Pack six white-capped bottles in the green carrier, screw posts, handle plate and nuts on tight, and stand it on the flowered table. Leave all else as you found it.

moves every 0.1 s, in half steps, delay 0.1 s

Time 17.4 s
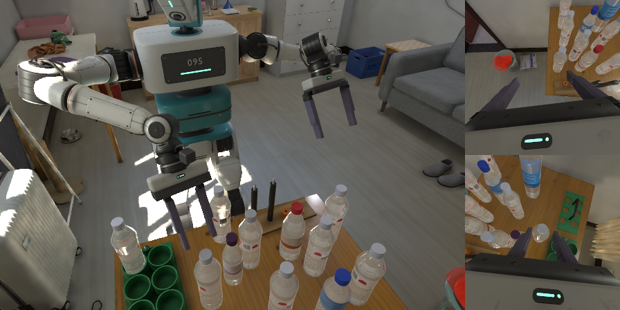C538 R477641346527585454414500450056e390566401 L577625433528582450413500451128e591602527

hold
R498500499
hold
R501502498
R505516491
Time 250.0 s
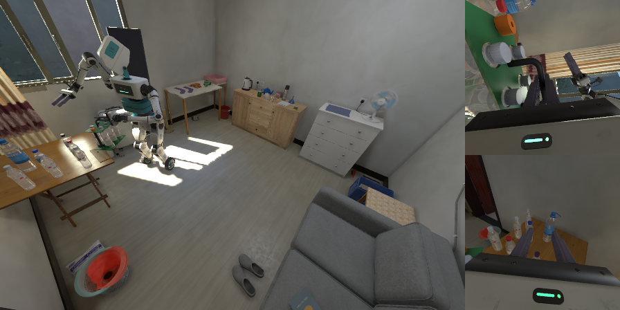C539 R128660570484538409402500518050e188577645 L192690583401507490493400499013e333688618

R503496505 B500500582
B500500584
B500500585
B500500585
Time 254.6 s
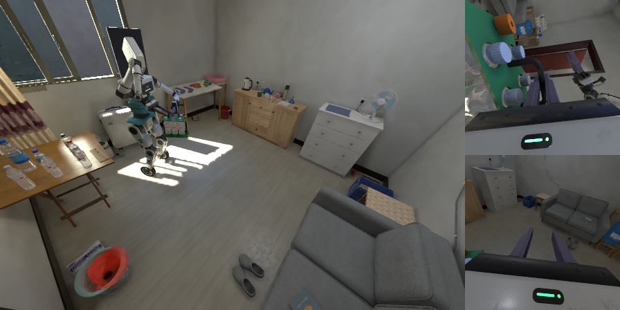C539 R362660582591538485484500401050e285577639 L347691645511508401503400492013e316684784

Le522464505
Le521466504
Le519468505
Le518470503
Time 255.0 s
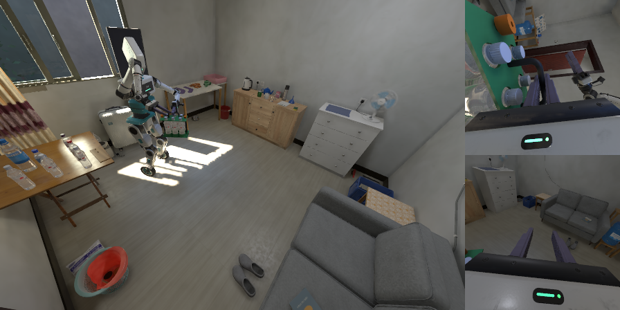C539 R362660582591538485484500401050e285577639 L347691645512508401502400492013e318681784

L497474495499500498500e518474496
L489476478499504498500e522482482
L479478459497508499500e525492464
L472482442497510499500e527498448
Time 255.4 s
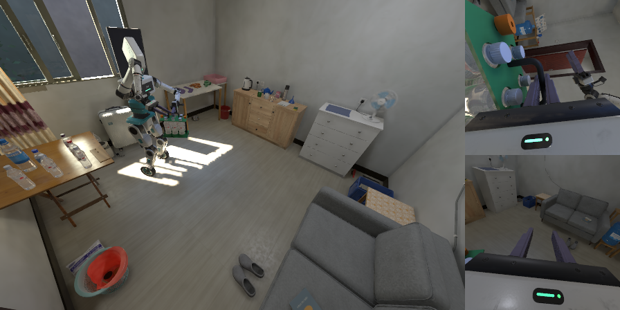C539 R362660582591538485484500401050e285577639 L346692643511508401501400492013e320679783

L467482431497510499500e528500438
L465482428496512500500e527502432
L465484428497516499500e524498429
L465486428497516499500e521496426
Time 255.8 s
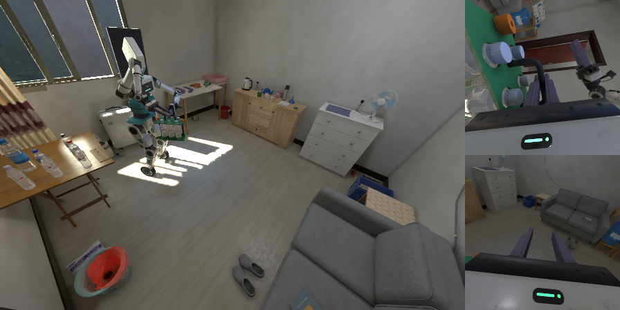C539 R362660582591538485484500401050e285578639 L339694629502507400501400493013e324683770

L466484425497516499500e519496423
L464484426499516498500e513496422
L462482427497516499500e509494419
L462482427498516501500e504494418
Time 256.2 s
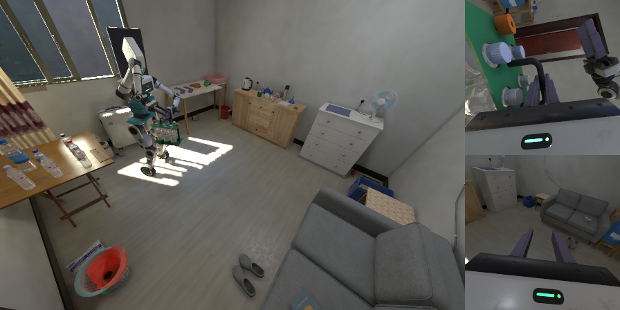C539 R362660582591538485484500401050e285577639 L332697612488507401500400493013e325686753

L462484427498516501500e497494415
L462482427498516501500e492492414
L463480429497514499500e490488415
L464480430497512499500e484486416
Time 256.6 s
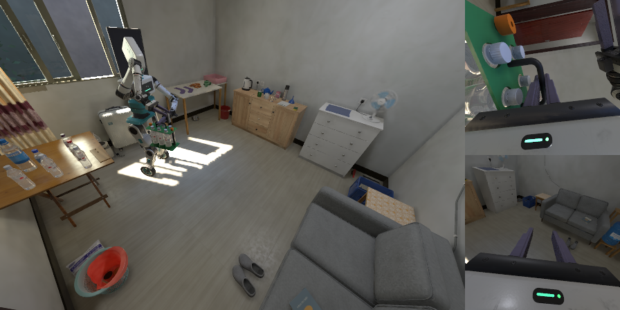C539 R362660581591538485484500401050e285577639 L324699596475507403499400493013e323687734

L469480437498508501500e482484424
L474478450498506501500e484484439
L480476468e493488458
L489472486497502502500e500488481
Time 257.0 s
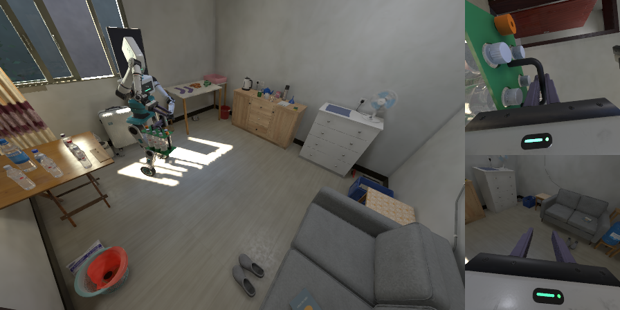C539 R362660581591538485484500401050e285577639 L318701583468507406498400494013e318686718

Le507488496
hold
hold
hold
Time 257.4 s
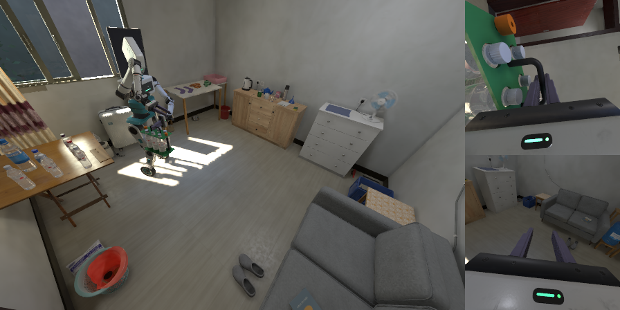C539 R362660581591538485484500401050e285577639 L317701581467507406498400494013e317685716

hold
hold
hold
B504500501
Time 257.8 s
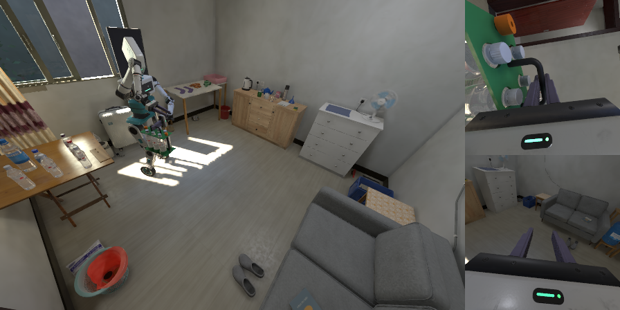C539 R362660581591538485484500401050e285577639 L317701581467507406498400494013e317685716

B509500502
B515500502
B521500503
B526500504
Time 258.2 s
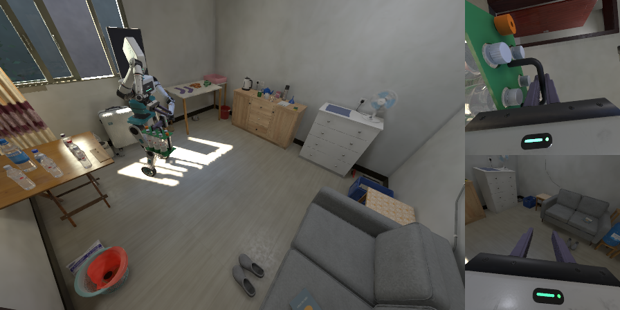C539 R366660581591538485484500401050e289577639 L320701581467506406499400494013e320685716

B530500506
B535500506
B540500507
B544501508
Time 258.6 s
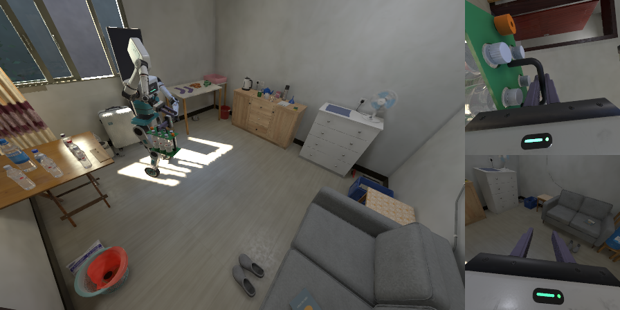C539 R380660581592538487486500401050e303577637 L335701580469506405498400494013e333685715

B548501509
B553500509
B556500509
B559501510
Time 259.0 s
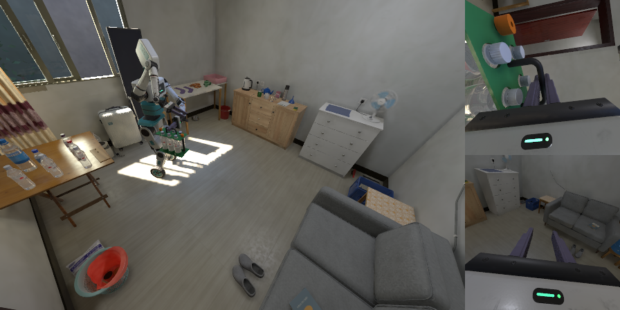C539 R408660582592538489489500401050e332577635 L363701579472507404499400494013e360685714

B562501511
B565501511
L498472501498500501500 B568500512
B570500512
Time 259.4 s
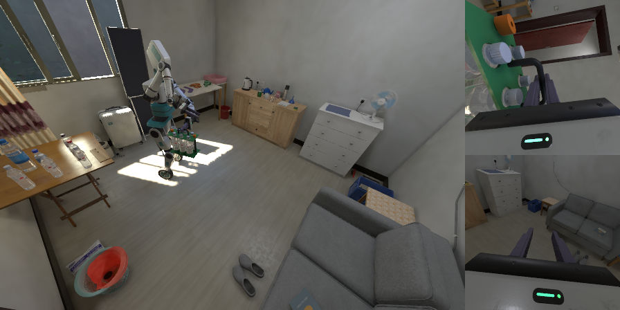C539 R439660584592538493492500400050e362577635 L394701579475507403499400494013e387685714

B571501512
B572501512
B572501513
B573501513
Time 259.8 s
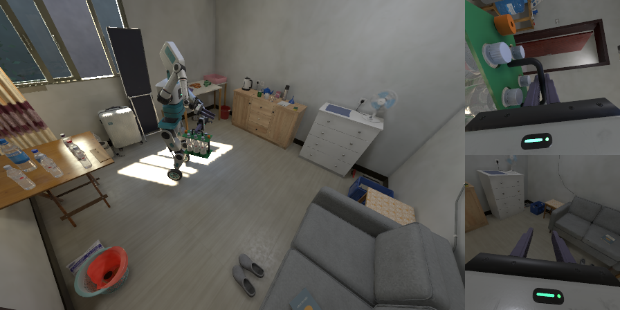C539 R470660586592538496495500400050e387577634 L425701581478507403499400493013e410685715

B573501513
B573501512
B572501512
B571501512
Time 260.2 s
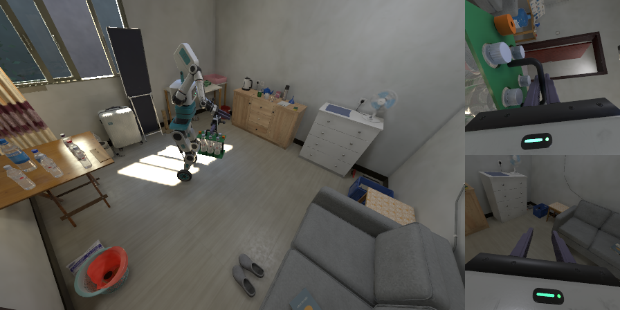C539 R506660591593538499499500400050e421577636 L462702583482507402499400493013e441685717

B569501512
B567501512
B564500512
B561500511
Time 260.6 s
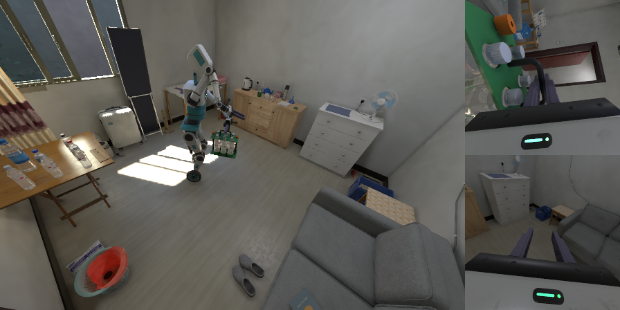C539 R544660597593538503503500400050e461577639 L500702588486507401499400493013e477685721

B559501510
B556501509
B552500509
B547500508
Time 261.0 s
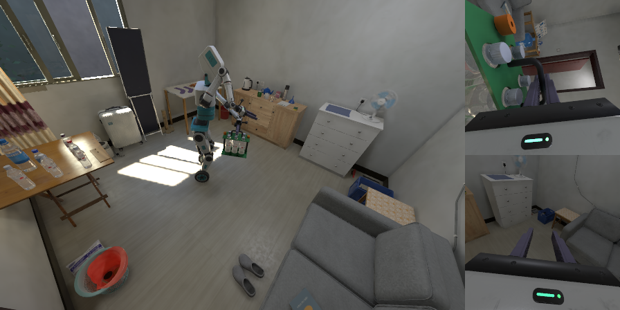C539 R569660602592538506506500400050e481577641 L525702592489507401499400493013e495685723

B543500508
B539500507
B535500506
B530500505
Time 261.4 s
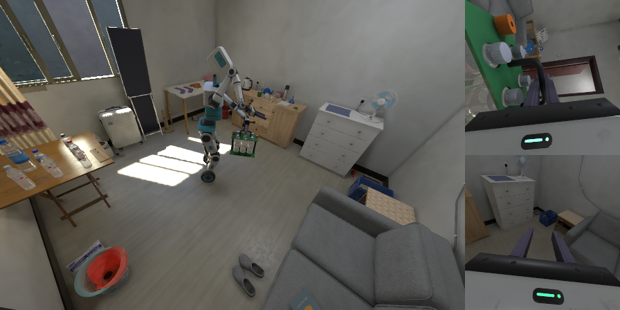C539 R592660607592538508509500400050e506577644 L549702596492507401500400493013e517685727

B524500504
B519500503
B514501502
B508500502
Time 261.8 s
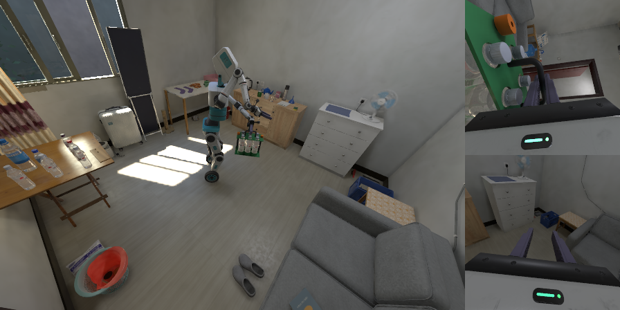C539 R602660610592538509510500400050e514577645 L559702598493507401499400493013e525685728

B503500501
B503500499
B507500498
B513500497
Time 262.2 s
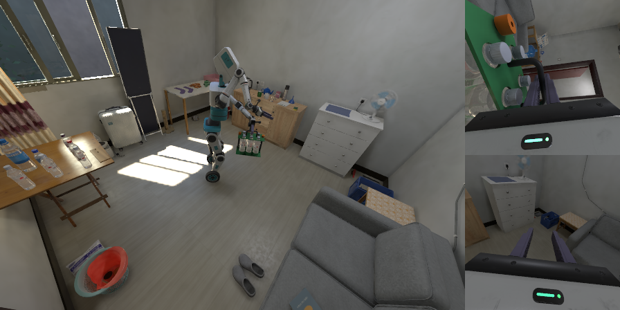C539 R605660610592538509510500400050e516577646 L562702598493507401499400493013e527685729

B519500496
B524500495
B529500494
B534500493
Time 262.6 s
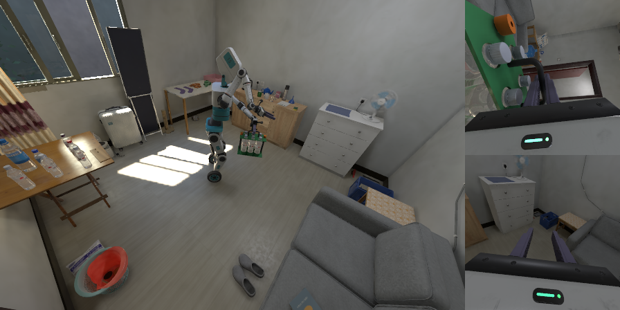C539 R613660609592538508509500400050e526577646 L569701597491507401500400493013e539685728

B538500492
B542499491
B546499490
B551500489
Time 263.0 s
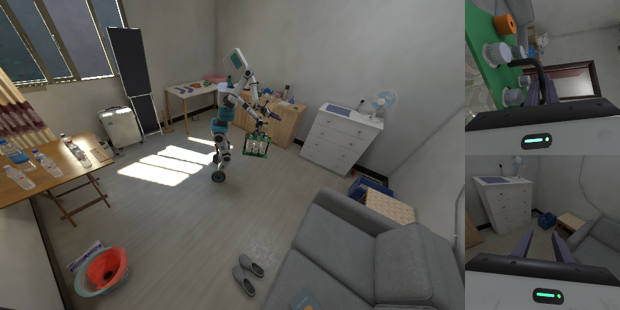C539 R628660607592538506506500400050e544577646 L585701596489507401500400493013e558685728

B555500488
B558499488
B561499487
B563499486
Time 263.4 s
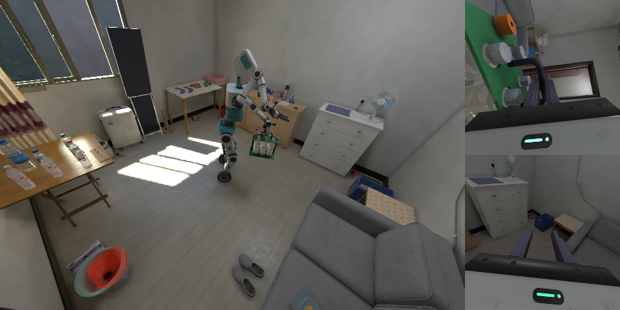C539 R647660603593538503503500400050e561577645 L603701594486507401500400493013e578685727

B566499485
B568499485
B570499485
B571499485
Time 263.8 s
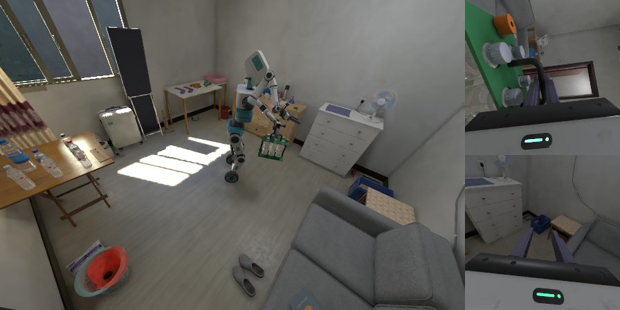C539 R672660597593538498498500400050e588577643 L628701590481507402499400493013e609685724

B572499484
B573499484
B574499484
B573499484
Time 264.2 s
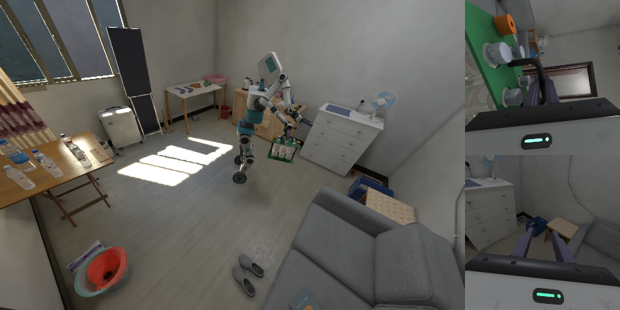C539 R703660588592538493493500400050e626577638 L659701583476507403499400493013e651685717

B572499484
B571499485
B570499485
B569499485
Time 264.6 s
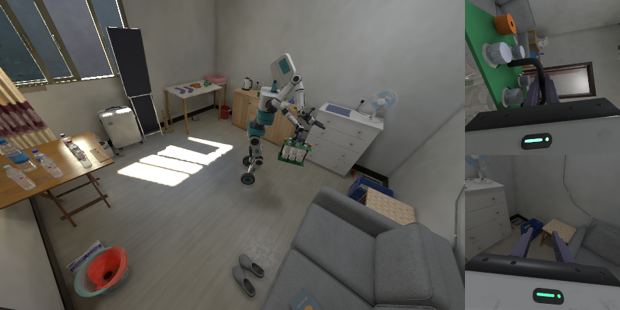C539 R727660580592538490489500401050e648577634 L682702577472507404498400493013e676685712

B567499486
B564499486
B561499487
B558500487
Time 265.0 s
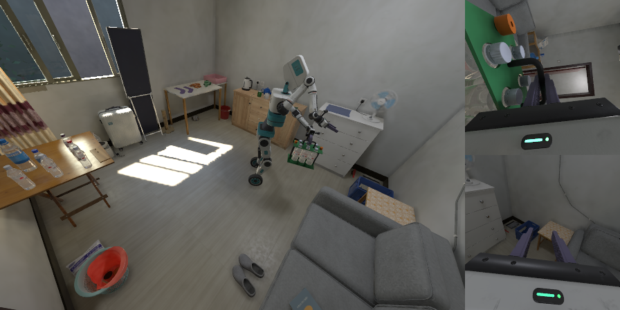C539 R752660570591538485484500401050e675577627 L707702570468507406498400494013e707685705

B555500488
B551500489
B547499490
B543499491
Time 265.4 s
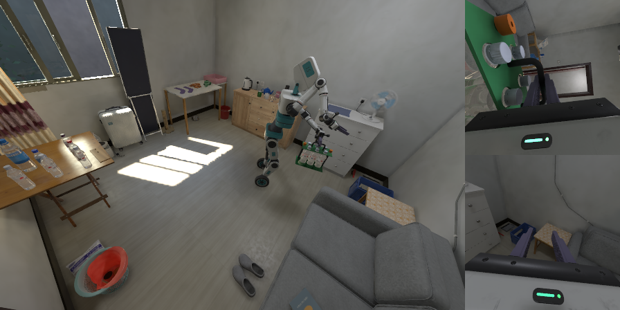C539 R772660562591538482481500402050e697577622 L727702563464507407498400494013e732685698

B539500492
B534500492
B529500493
B524500495
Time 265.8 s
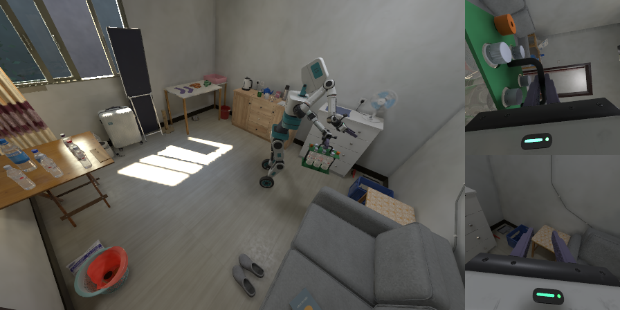C539 R787660554590538479478500403050e716577616 L743702556461507408497400494013e752685691

B518500496
B513500497
B508500498
hold
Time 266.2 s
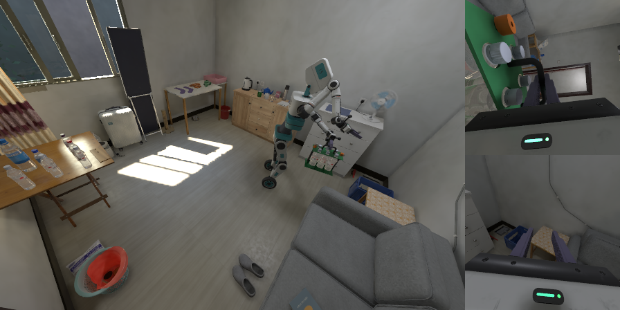C539 R793660551590538478477500403050e721577614 L748702554460507408497400494013e758685689

hold
hold
L498484504500500500500
L500486504
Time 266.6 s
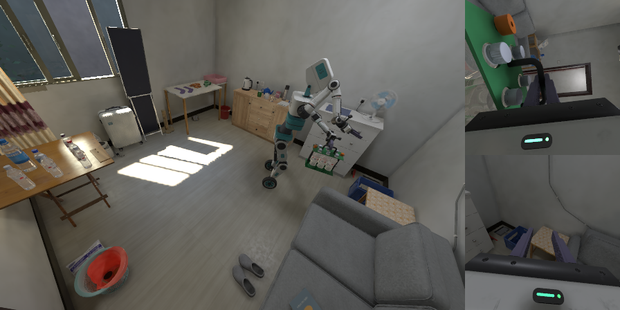C539 R793660551590538478477500403050e721577614 L748701554460507408498400494013e759685689

hold
B502500500
B506500499
B513500497
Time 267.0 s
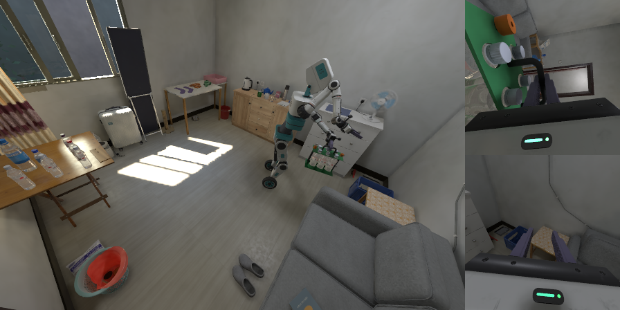C539 R793660551590538478477500403050e721577614 L749703554461508408496400492013e759685689

B519500496
B525500495
B531500493
B537500492
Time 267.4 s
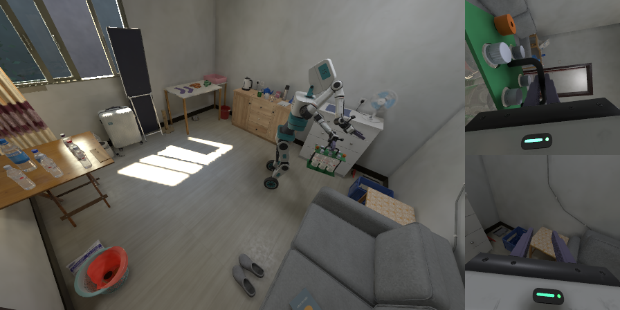C539 R801660547590538477475500403050e731577611 L756703551459508409497400493013e770685685

B542499491
B547499490
B552499489
B557500488
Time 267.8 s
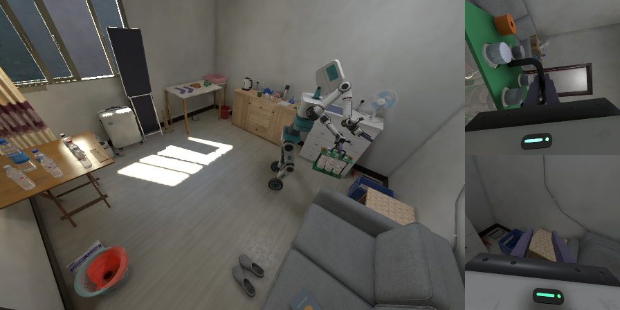C539 R814660540589538475473500404050e744577606 L769703545457508410497400493013e785685679

B560500487
B563499486
B566499486
B568499485
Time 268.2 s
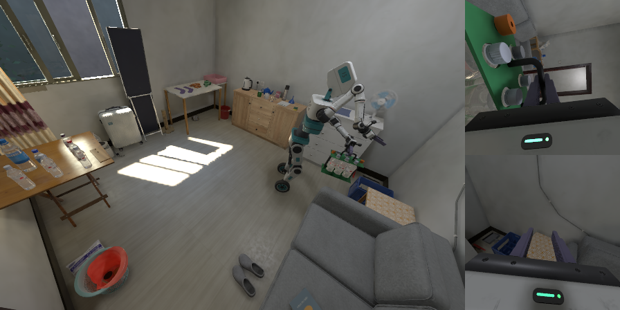C539 R834660528588538471469500405050e767577597 L790703535453508412496400493013e811685668

B570499485
B571499485
B572499485
B572499484
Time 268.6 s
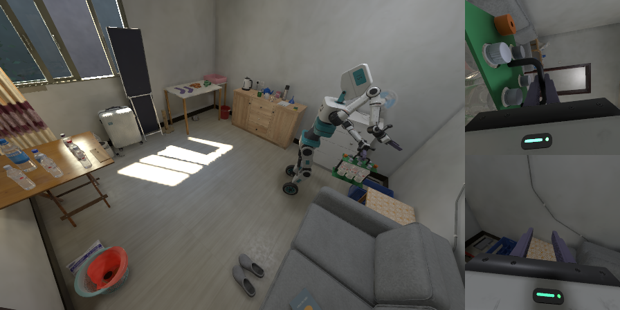C539 R857660513587538467465500406050e794577585 L814703522449508414496400493013e840685654

B571499484
B570499485
B569499486
L496470500 B566499486
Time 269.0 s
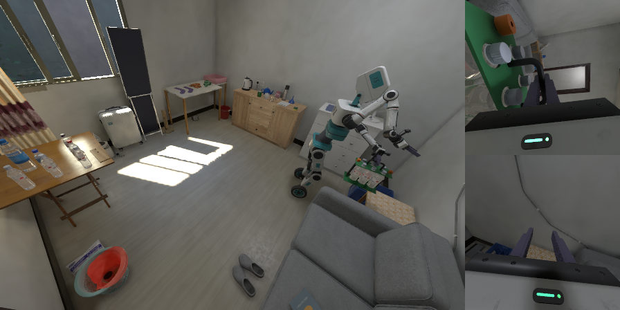C539 R880660497585538463460500408050e820577571 L837703508445508417495400493013e870685638

B563499486
B560499487
B556499488
B552500489
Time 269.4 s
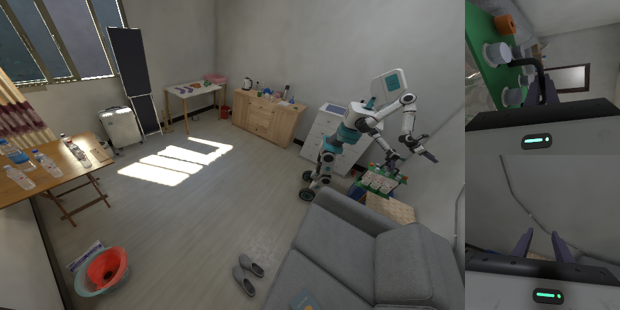C539 R903660479583538459456500410050e848577555 L860703492441508419495400494013e901685620

B547500490
B542500491
B537499492
B531499493
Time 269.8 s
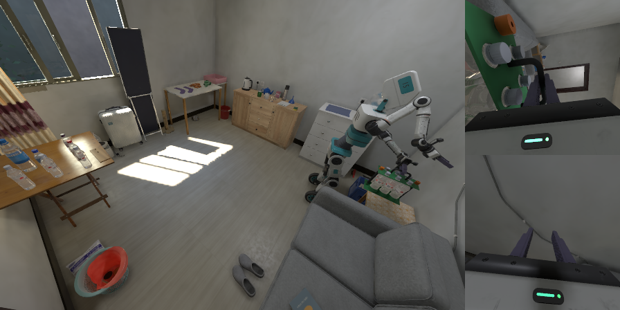C539 R915660469582538457454500411050e860577548 L873703483439508421495400494013e915685611

B525500494
B519500496
B513500497
B506500499
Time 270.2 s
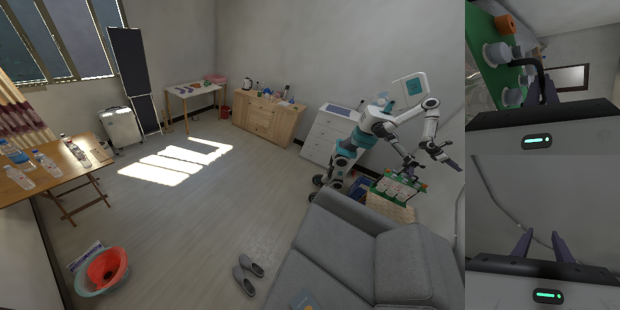C539 R923660462581538456452500412050e869577541 L881703477438508422495400494013e925685604

hold
hold
hold
hold
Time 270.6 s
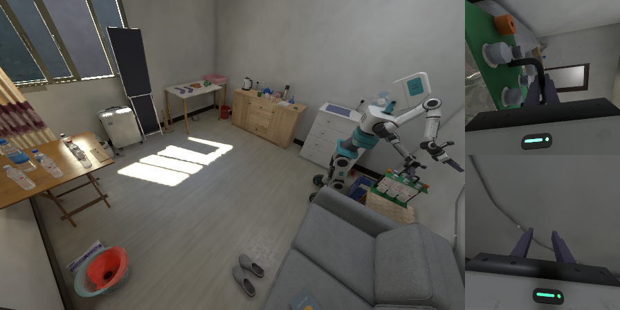C539 R923660461581538455452500412050e871577541 L881703476438508422495400494013e926685603

L500486504500500500500
hold
hold
hold
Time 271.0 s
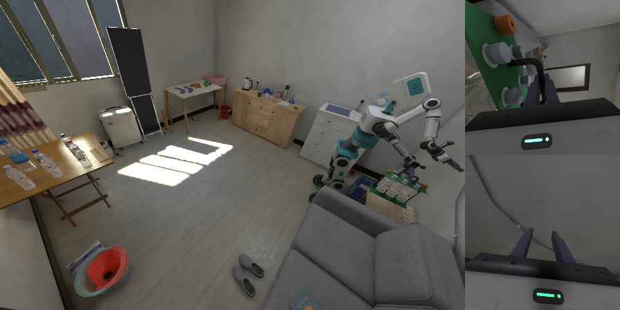C539 R923660461581538455452500412050e871577541 L882705476438509422494400493013e927686603

hold
hold
hold
hold
L512470497498494501500
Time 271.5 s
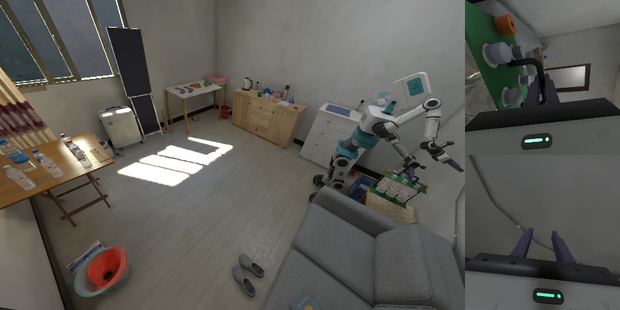C539 R924660461581538455452500412050e871577541 L882705476438509422494400493013e927685603

L532470495498488501500
L549470491497480502500
L556472492496476500500
L558472491496474500500
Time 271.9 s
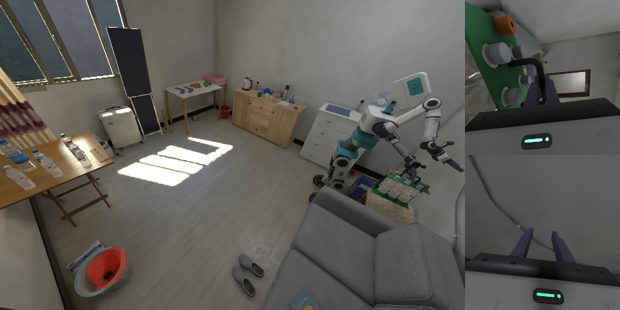C539 R924660461581538455452500412050e871577541 L888705475445509417495400492013e928686606

L558470491497472502500
L555468490497472502500
L554468493495472503500
L552468494495470503500
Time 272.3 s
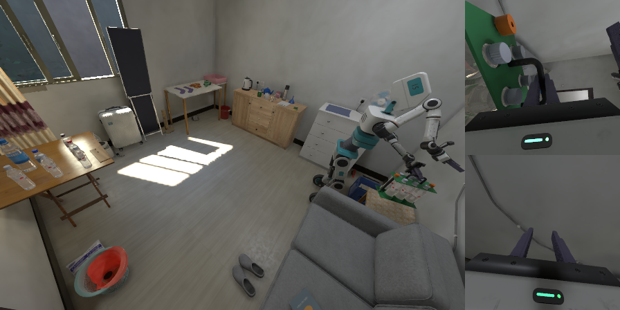C539 R924660461581538455452500412050e871577541 L902705472466509407497400492013e931688610

L554468493496470500500
L554468493496472500500
L557468493496472500500
L555466494494474501500
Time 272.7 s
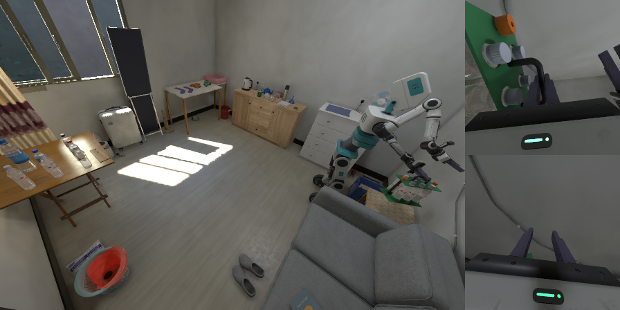C539 R924660461581538455452500412050e871577541 L915705471489508401499400492013e930691612

L551466495494476501500
L544468495496482500500
L535468495496488500500
L517466497496494500500
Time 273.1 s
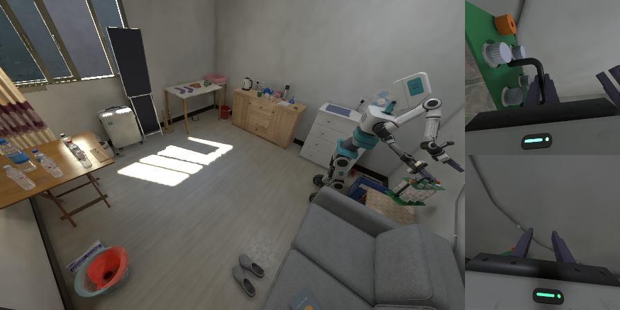C539 R924660461581538455452500412050e871577541 L928706469509507401500400493013e927693612

hold
hold
hold
hold
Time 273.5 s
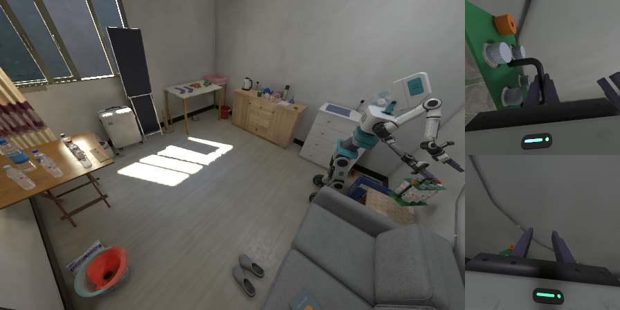C539 R924660461581538455452500412050e871577541 L930706469511507401501400493013e927693611

hold
R496500505 L497472499
R496510505e500516500 L496482500496500500500e502510496
R496524505e498528501 L496496500e505524497
